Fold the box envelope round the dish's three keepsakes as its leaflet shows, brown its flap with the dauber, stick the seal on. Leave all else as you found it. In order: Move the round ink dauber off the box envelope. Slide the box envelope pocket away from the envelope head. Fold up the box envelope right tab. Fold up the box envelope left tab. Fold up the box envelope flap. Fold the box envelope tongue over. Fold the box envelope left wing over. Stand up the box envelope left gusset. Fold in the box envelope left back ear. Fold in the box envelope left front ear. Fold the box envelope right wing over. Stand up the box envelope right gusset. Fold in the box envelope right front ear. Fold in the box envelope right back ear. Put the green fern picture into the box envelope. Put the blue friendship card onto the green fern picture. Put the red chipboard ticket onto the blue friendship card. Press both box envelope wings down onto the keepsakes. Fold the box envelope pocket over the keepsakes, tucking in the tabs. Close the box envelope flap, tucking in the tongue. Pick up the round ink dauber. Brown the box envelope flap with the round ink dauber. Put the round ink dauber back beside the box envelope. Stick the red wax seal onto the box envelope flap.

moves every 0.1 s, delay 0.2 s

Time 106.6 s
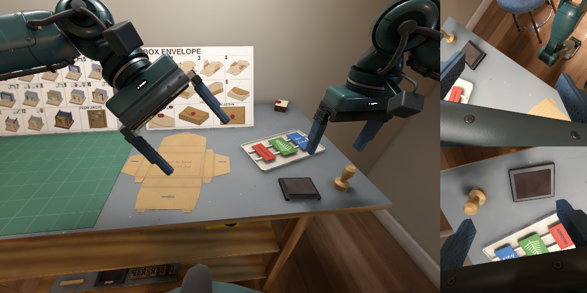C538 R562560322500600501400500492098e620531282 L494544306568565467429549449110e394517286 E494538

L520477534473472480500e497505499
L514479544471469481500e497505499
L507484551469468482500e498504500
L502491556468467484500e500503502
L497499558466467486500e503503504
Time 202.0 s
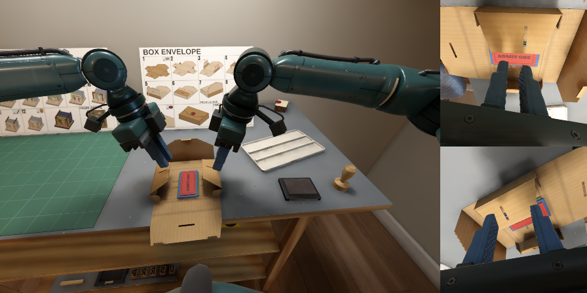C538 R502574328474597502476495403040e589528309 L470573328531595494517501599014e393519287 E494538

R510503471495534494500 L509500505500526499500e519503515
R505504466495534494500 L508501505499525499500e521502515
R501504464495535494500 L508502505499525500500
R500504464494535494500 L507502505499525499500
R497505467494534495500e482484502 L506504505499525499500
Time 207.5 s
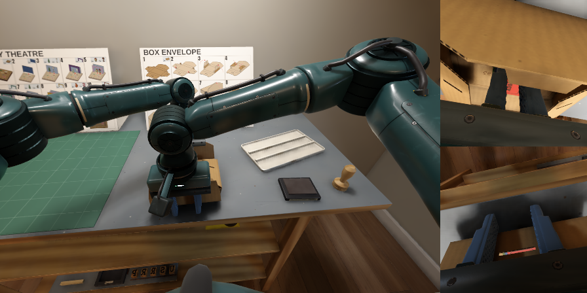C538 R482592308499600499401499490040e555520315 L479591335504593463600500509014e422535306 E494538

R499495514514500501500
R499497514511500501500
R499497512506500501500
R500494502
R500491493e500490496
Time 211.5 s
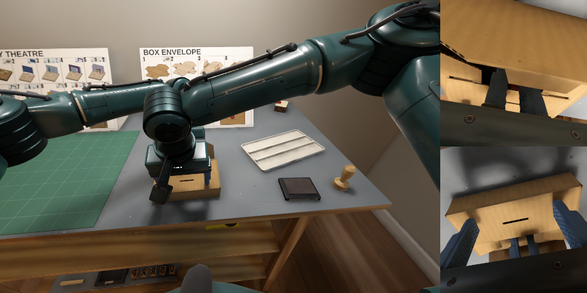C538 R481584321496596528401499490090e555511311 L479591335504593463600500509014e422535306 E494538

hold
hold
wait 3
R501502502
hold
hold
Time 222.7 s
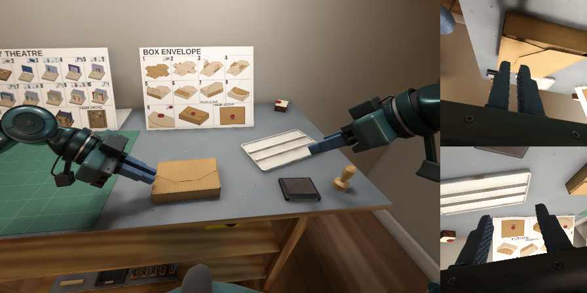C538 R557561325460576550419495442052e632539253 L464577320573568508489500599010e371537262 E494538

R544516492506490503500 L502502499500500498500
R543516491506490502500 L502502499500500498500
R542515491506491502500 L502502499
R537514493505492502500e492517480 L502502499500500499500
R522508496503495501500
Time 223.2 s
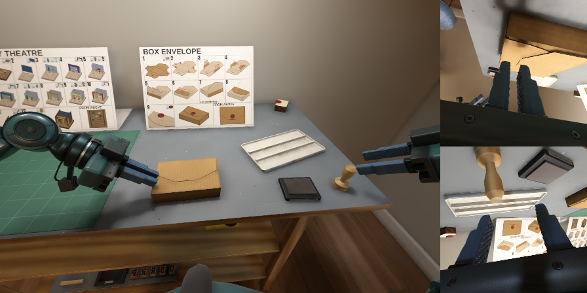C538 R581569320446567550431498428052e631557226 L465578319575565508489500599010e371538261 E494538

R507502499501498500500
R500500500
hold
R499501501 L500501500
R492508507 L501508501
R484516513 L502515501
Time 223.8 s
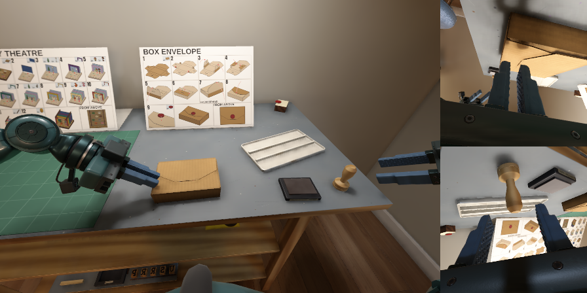C538 R589572318441564549436500423052e628562221 L465578318576565508489500599010e371539261 E494538

R481520515 L501515501
R480520515 L500512500
R484516513 L500507500
R489512510
R494507505
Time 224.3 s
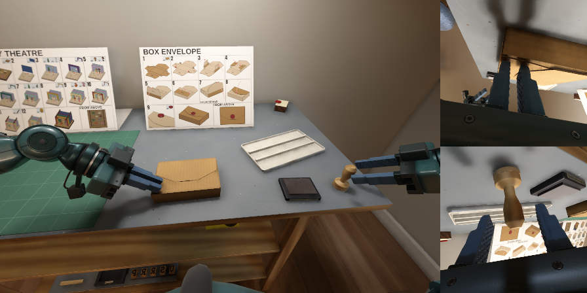C538 R581580325441564549436500423052e631558226 L466583319576564509489499599010e371541262 E494538

hold
hold
R500499501500500500460
R500500501500500500460
R500500501500500500460
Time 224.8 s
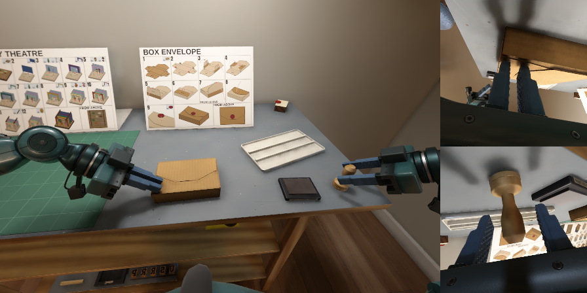C538 R578583327441564549436500423052e631556228 L466583319577564509489499599010e371541262 E494538

R500500500500500500460
R500500500500500500467
hold
hold
hold
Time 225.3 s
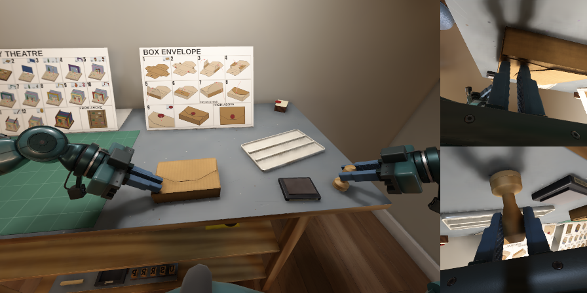C538 R578583327441564549436500423023e631556228 L466583319577564509489499599010e371541262 E494538

R494485500500495500500
R486471498500490500500e502495517
R469477497499486500500e504490523
R454490495500483500500
R447498495500482500500
R449503494500482500500
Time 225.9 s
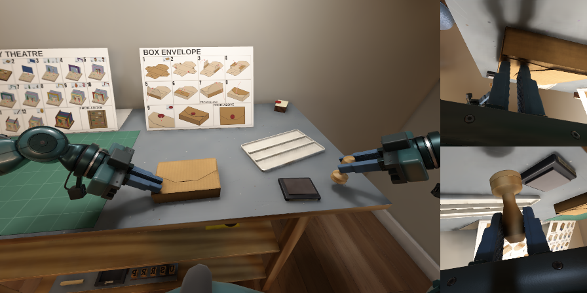C538 R571575326435564541446500416023e632554235 L466584319577564509489499599010e371541262 E494538

R465513495500485500500
R483520497500490501500
R494515499500495501500
hold
hold
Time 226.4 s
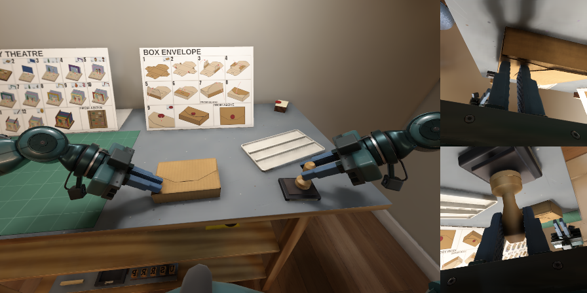C538 R550579324426564521473500404023e633543250 L466584319577564509489499599010e371541262 E494538

R497488501499499499500
R491473502
R475473507500499499500
R460485510500498500500
R452494513500497501500
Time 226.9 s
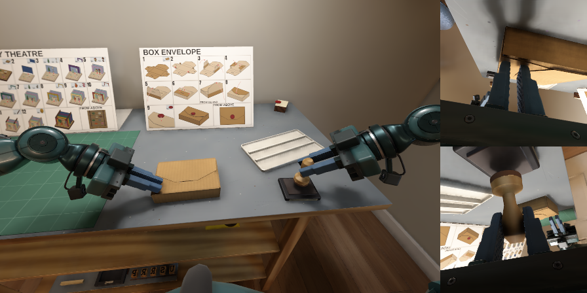C538 R548574324426564519475500403023e632541253 L466584319577564509489499599010e371541262 E494538

R451498513500498501500e479473544
R451500513500498500500e475474543
R451500513500498500500e469476543
R451501513500498500500e467480540
R451501513501498501500e463483538
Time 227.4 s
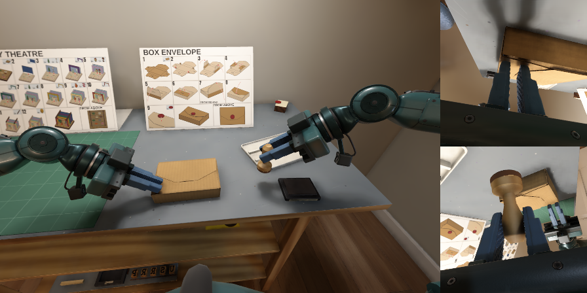C538 R523570331425565515480500402023e623527276 L466584319577564509489499599010e371541262 E494538

R451501514501498501500e461486535
R454503513
R466511510500499500500
R480517506500499500500
R492513504
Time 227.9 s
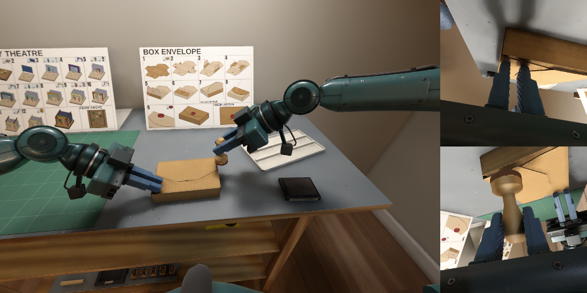C538 R497570338425565512484500401023e603518297 L466583319577564509489499599010e371541262 E494538

R498505502
R500503501500500500500
hold
R501504501
R505503502
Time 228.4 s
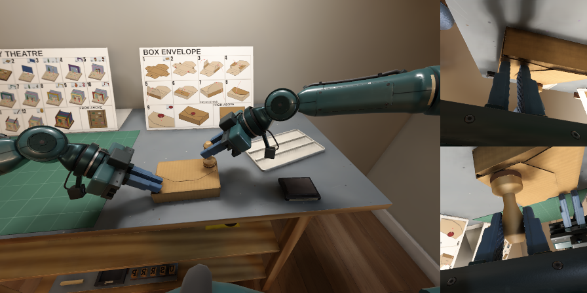C538 R491574340424564512485500401023e598520301 L466583319577564509489499599010e371541262 E494538

R506503503
R495503502
R482503500e482491508
R475504498e476488510
R474505496
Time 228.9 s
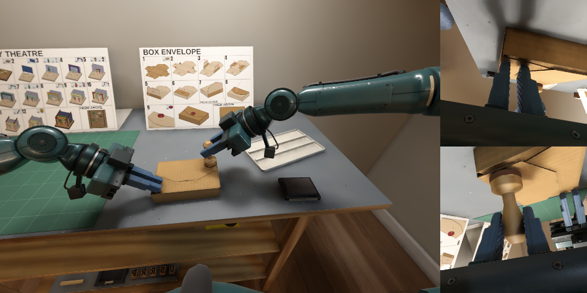C538 R490574340424564512485500401023e598520302 L466583319577564509489499599010e371541262 E494538

R474504496
R477501498
R496500500
R517500503
R527500504
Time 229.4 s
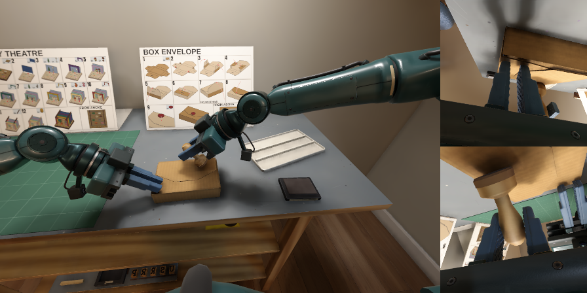C538 R477575338424565511485500401023e585515307 L466583319577564509489499599010e371541262 E494538

R526500504e523507491
R525501504
R526499503
R524490500
R522482497500501500500
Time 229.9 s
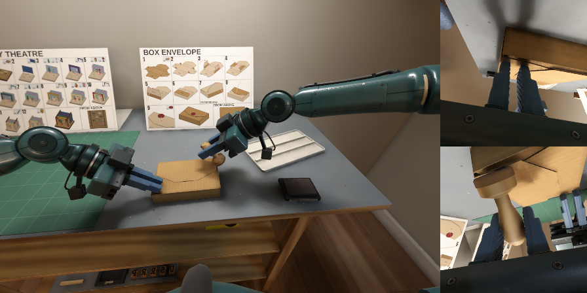C538 R491575340424564512485500401023e596519302 L466584319577564509489499599010e371541262 E494538

R530487492500502499500e525498478
R540497490500502499500e533504471
R545503489500502500500e536512467
R546505488499502500500e535516464
R546505488499502500500e532518462
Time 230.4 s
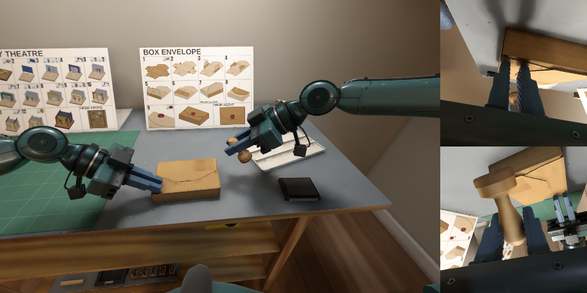C538 R508570336425564514482500402023e611521291 L466583319577564509489499599010e371541262 E494538

R546506488500502500500
R546506488500502499500
R546505489500502499500
R545507489499502500500
R542510489499502500500
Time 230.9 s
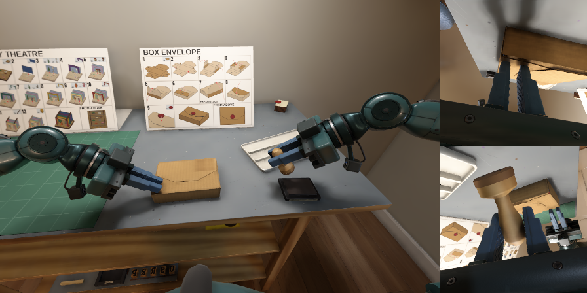C538 R534573328425564517477500403023e627532269 L466584319577564509489499599010e371541262 E494538

R530517493500502499500
R515522497
R505515500
R502506501
hold
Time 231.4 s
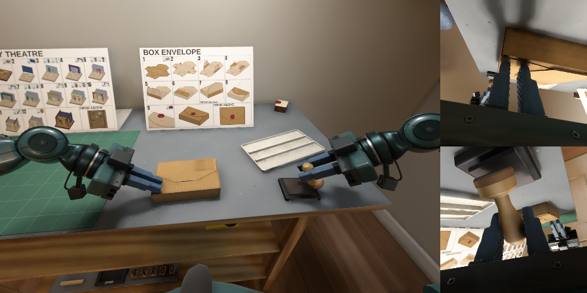C538 R549580324426564519475500403023e633542252 L466584319577564509489499599010e371541262 E494538

hold
R491497501501500506500
R482493501502500513500
R481496502503500514500
R484502502503500511500
R491504501502500507500
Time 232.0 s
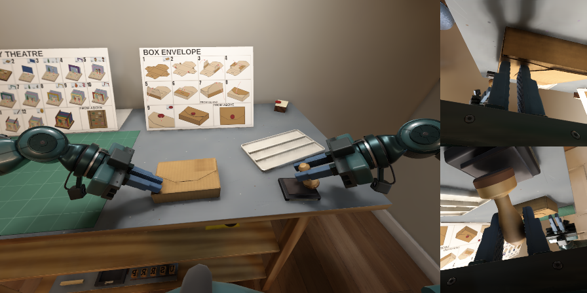C538 R546579324420557521475500403023e633543251 L466584319577564509489499599010e371541262 E494538

hold
R500502500
hold
R501502500499500499507
R505502500
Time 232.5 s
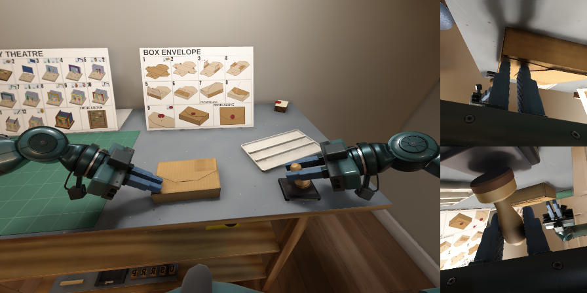C538 R541579325414546523474500403023e633543252 L466584319577564509489499599010e371541262 E494538

R509502500
R511501500
R512501500
R512502500
R510503500
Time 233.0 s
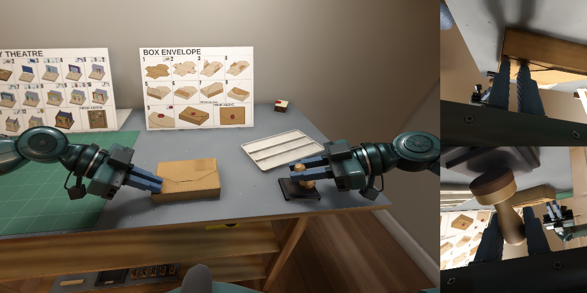C538 R544579325415547523474500403024e633544250 L466584319577564509489499599010e371541262 E494538

R506503501
hold
R500501500
hold
R500499500
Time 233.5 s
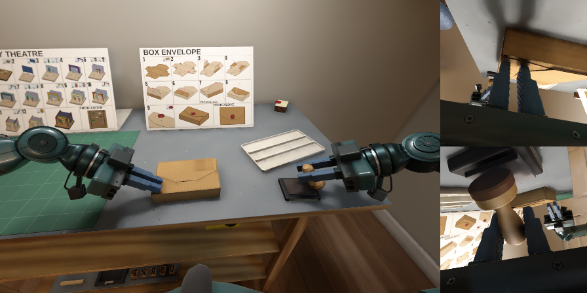C538 R548580324415547522474500403024e633545248 L466584319577564509489499599010e371541262 E494538

R500493501
R498485502500501500500
R488480507500502500500
R476480512500504500500
R464488518500506500500
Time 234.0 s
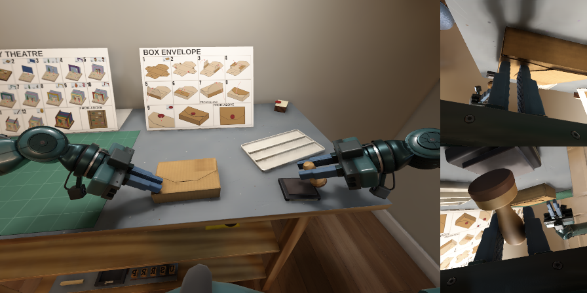C538 R548577325415547523474500403024e633545247 L466584319577564509489499599010e371541262 E494538

R455496523500507500500
R451500525500507500500e481473551
R451500525500507500500
R452500526500507499500
R452501525500507499500
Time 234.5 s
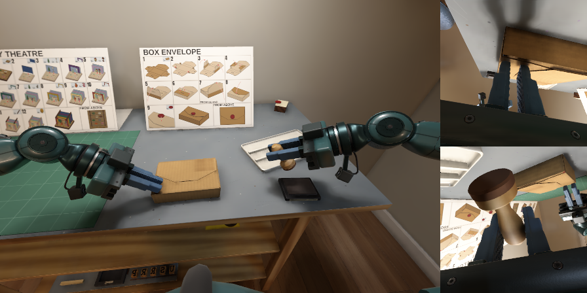C538 R528571335418548531464499407024e628535267 L466583319577564509489499599010e371541262 E494538

R455500522500506500500
R461500519500505500500
R463501520500506499500e427440522
R459500523500507499500e425457519
R457503525500508499500e430476517
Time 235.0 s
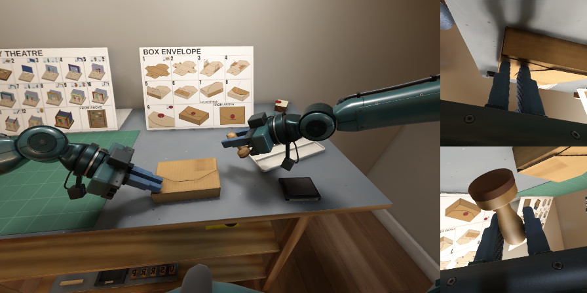C538 R503571347422549540454499411024e603508292 L466583319577564509489499599010e371541262 E494538

R458510523500508499500e435490516
R466519518500507499500e448502515
R483526510e472513514
R496525504e491516512
R501514501e499510507
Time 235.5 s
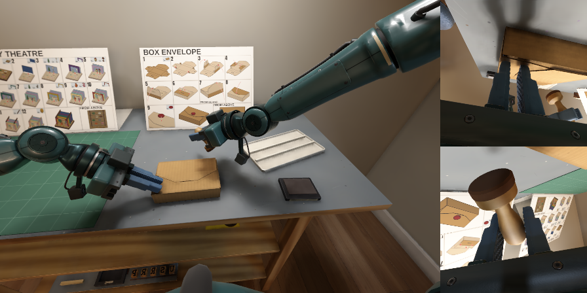C538 R482576359429550549443500418024e567497302 L466584319577564509489499599010e371541262 E494538

Re500503502
hold
hold
R505501497500500500507
R510501494e512500498
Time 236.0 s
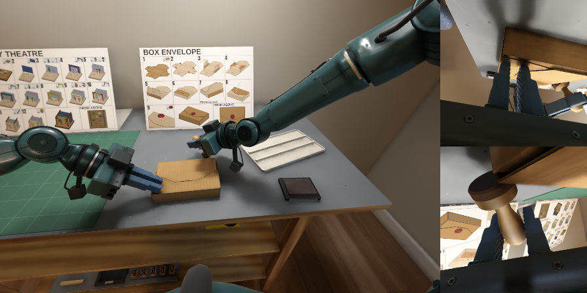C538 R481582360430550550442500419024e565501305 L466584319577564509489499599010e371541262 E494538

R512500492e516501498
R511500492e515501498
R511500492e515501497
R511501492e515501497
R511501492e515501497
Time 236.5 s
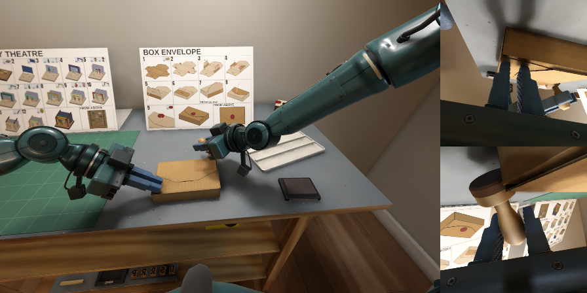C538 R486582356430550550442500419024e571501304 L466584319577564509489499599010e371541262 E494538

R511501493e514501497
R507501496499500500507e509501498
Re503501499
hold
hold
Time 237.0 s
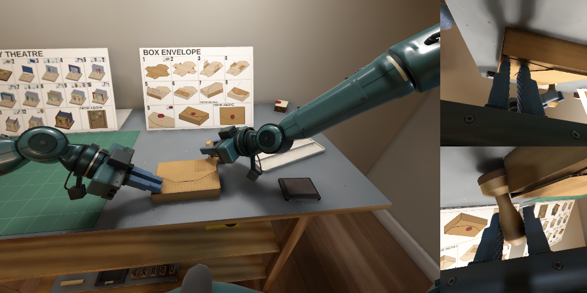C538 R491582353429550550442500419024e578501302 L466584319577564509489499599010e371541262 E494538

hold
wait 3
R500496500
R499492502
R494492509499501502500
R489495517498501504500
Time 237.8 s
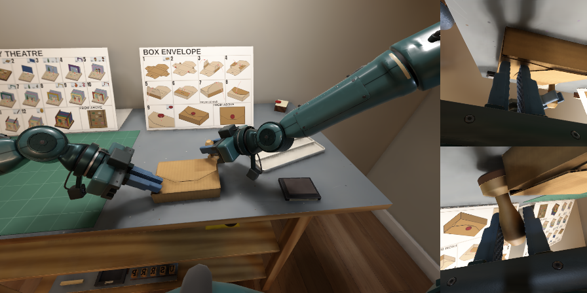C538 R491581353430550550442500419024e578501302 L466583319577564509489499599010e371541262 E494538

R486501522497500505500
R487505521497500505500
R492510513498500503500
R497512505499500501500
R500508501
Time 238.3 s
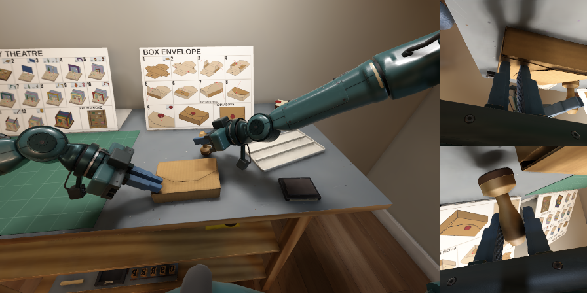C538 R485580362426547548442492419024e578508306 L466583319577564509489499599010e371541262 E494538

R500503501
hold
hold
R500501500500500500528
hold
hold
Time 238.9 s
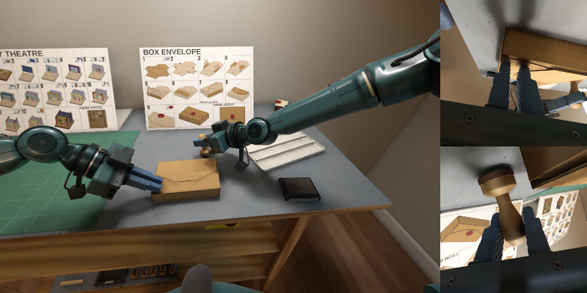C538 R485583363426547548442491419024e578511308 L466583319577564509489499599010e371541262 E494538

hold
hold
hold
R500500501499499499500
R502500499498495494500
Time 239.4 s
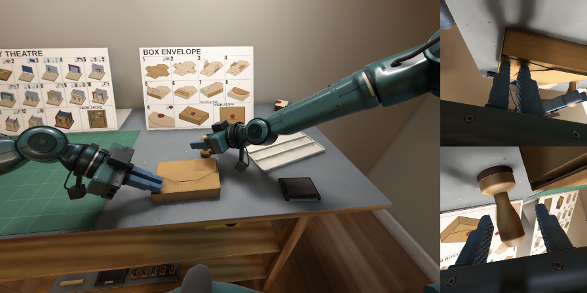C538 R485583362426547548442491419052e578512308 L466583319577564509489499599010e371541262 E494538

R504500498497490488500
R504500497497487485500
R505501498496487484500e503503501
R505501498496488484500e505510503
R505503499497488484500e500514506
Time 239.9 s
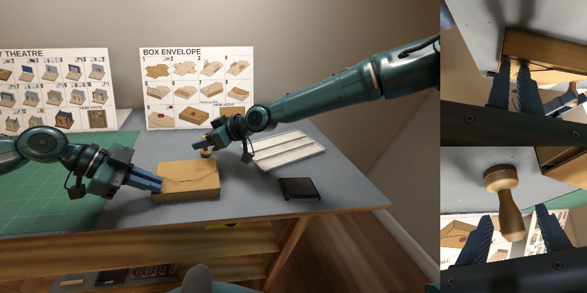C538 R486583361428560536452496412052e579510307 L466583319577564509489499599010e371541262 E494538

R505504499496488485500
R504505499496488485500
R504506498496487484500
R503506499497488485500
R502504499498493491500
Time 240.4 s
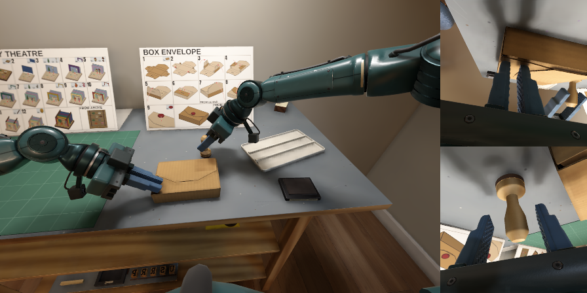C538 R489584360443581516474500404052e577515310 L466583319577564509489499599010e371541262 E494538

hold
hold
hold
R500508500
R500516500
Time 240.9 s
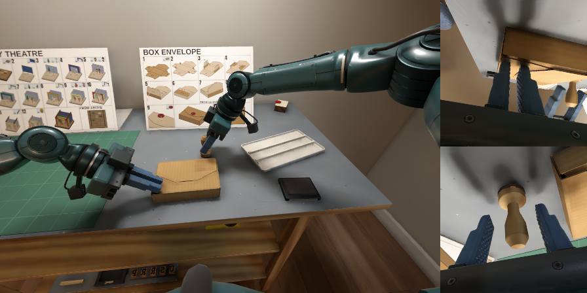C538 R490586360454588507485500401052e572516311 L466583319577564509489499599010e371541262 E494538

R500517500
R500513500
R500507500e499500500
hold
hold
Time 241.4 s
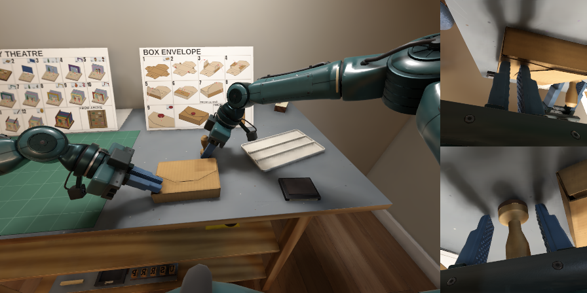C538 R490592359453588507485500401052e572519312 L466583319577564509489499599010e371541262 E494538

R500500500500500500460
R500500501500500500460
R500500501500500500460
R500501500500500500461
hold
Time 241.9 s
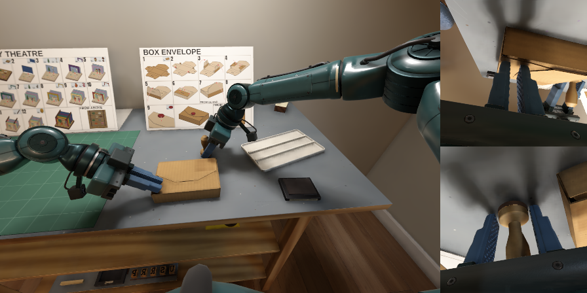C538 R490592360453588507485500401035e572518312 L466584319577564509489499599010e371541262 E494538

hold
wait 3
R500484500
R500468498
R502465487
R505474473e518483488
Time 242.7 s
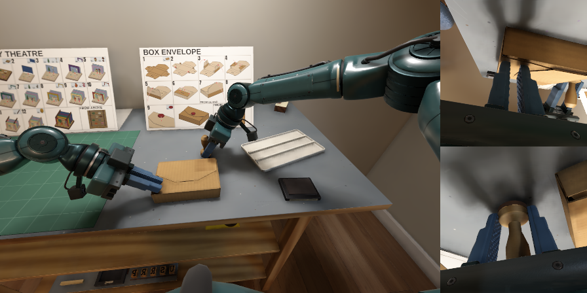C538 R490590359453588507485500401033e572517312 L466583319577564509489499599010e371541262 E494538

R508488464e521485487
R508502460e519487488
R505514470e512494493
R503519483e503501499
R502515493
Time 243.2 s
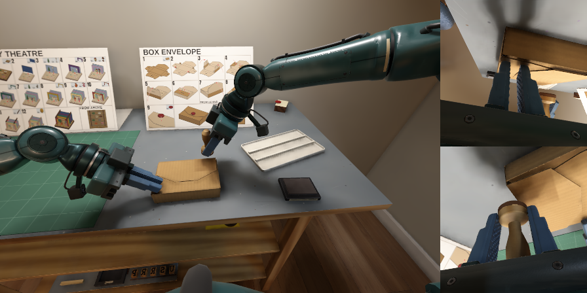C538 R493579344453588508484500401033e581508305 L466584319577564509489499599010e371541262 E494538

hold
hold
R505505500
R506504500
R495503499
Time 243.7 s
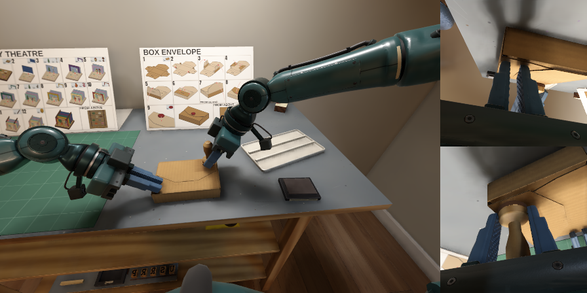C538 R493583340453588508484501401033e583508305 L466583319577564509489499599010e371541262 E494538

R481503498
R473503497
R472503497e473496506
R472503497e473496505
R472503497e473499505
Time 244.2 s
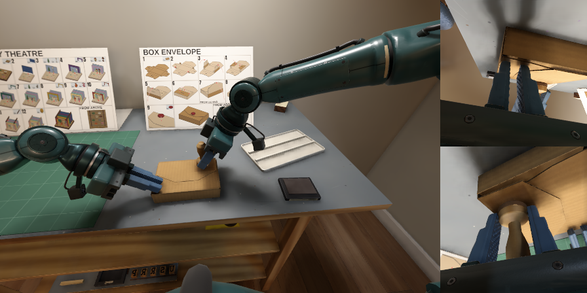C538 R488583339453588507485500401033e578508306 L466583319577564509489499599010e371541262 E494538

R473503497e474501505
R476503498e477501504
R494503500e494501501
R515503502e513502499
R526503504e522502498
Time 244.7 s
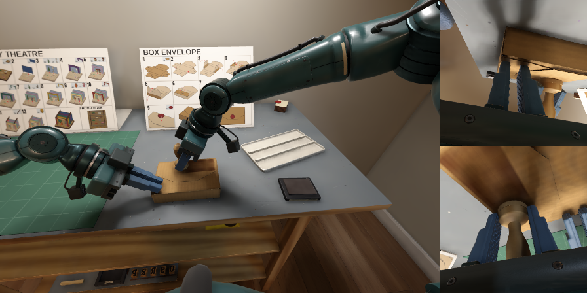C538 R474583338453588507485500401033e565506308 L466584319577564509489499599010e371541262 E494538

R528503505e523502497
R528503505e523502496
R527503504e522503495
R527503504e522504495
R527502504e522504494
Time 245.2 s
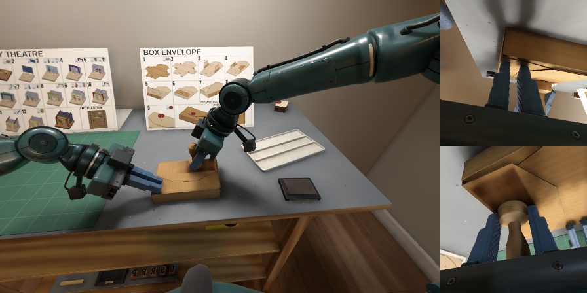C538 R486583339453588507485500401033e575507306 L466584319577564509489499599010e371541262 E494538

R525492501e522499491
R524483497e522495487
R531487493e529497483
R541498489
R546504488499501500500e544516478
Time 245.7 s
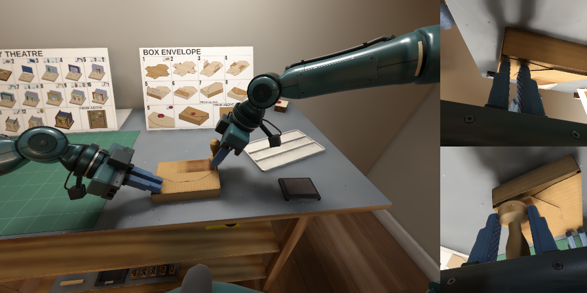C538 R499579339453588507485500401033e588507301 L466584319577564509489499599010e371541262 E494538

R546505488e544521476
R546505488e543527474
R545505489500500499500
R546505489
R546505488e532528465
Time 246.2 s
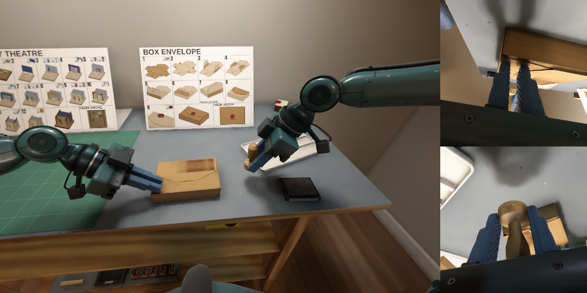C538 R523580331453588507484500401033e611515288 L466583319577564509489499599010e371541262 E494538

R545507488499501499500e529531464
R543511489e523528465
R529517493
R515521497
R505515500
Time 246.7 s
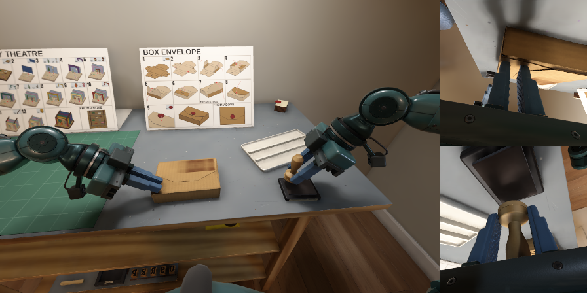C538 R548583324454588508483500402033e627530268 L466583319577564509489499599010e371541262 E494538

hold
hold
R498488501
R491473502
R472473506
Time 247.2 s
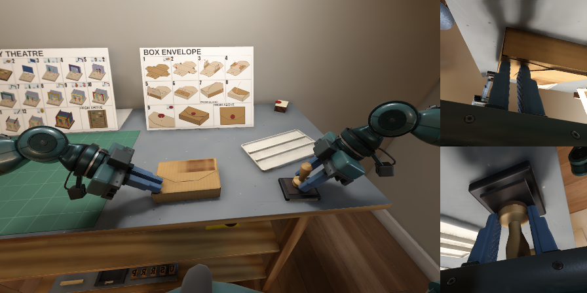C538 R552588324453588508483500401033e629534265 L466583319577564509489499599010e371541262 E494538

R456486508
R450495510
R448498510501499501500e468477539
R447500510e465478537
R448500510e462482535
